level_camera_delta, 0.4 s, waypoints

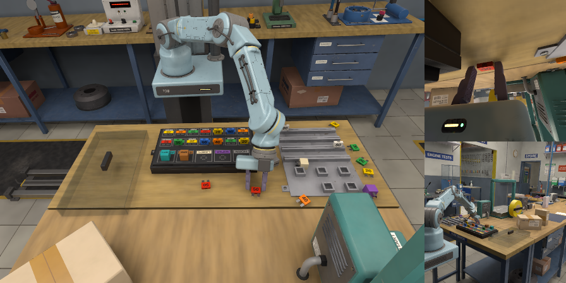R 118 609 485, -7 88 -48, 99 0 -13, 34. Base. Camera 1485, -3 66 75, 100 5 0

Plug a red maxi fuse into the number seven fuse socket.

R500501499500501500500 B500500500
